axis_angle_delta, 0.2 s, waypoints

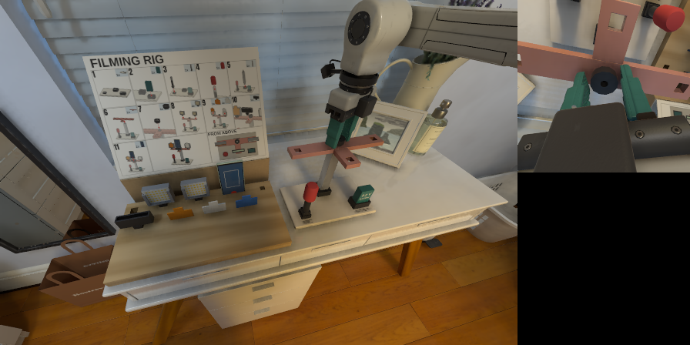R 946 32 973, 0 -1 -100, -64 77 0, 40. Base. Head 4 44. Camera 524 200 1254, 71 5 -70, 7 -100 0

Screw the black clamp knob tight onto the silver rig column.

position: -0.1 0.0 0.0; rotation: 0.02 0.00 1.00 27.5
head: 0.1 0.0
